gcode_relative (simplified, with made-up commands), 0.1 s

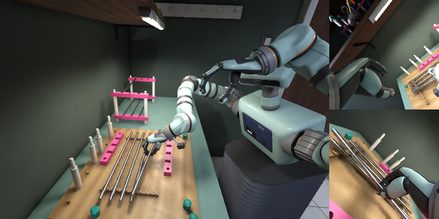R 678 4 60, 20 -6 -98, 94 -27 21, 8, tips 13 32 105, 18 54 106, 3 52 105. L 537 172 385, 41 -8 -91, -89 16 -42, 43, tips 9 -11 104, 18 -67 106, 4 -67 105. Base. Camera 745 516 512, -21 -88 -42, -98 21 4

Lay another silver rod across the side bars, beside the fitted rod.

T1 G91 G1 X0.0 Y0.0 Z0.0 A0.0 B0.0 C0.0 S0.0
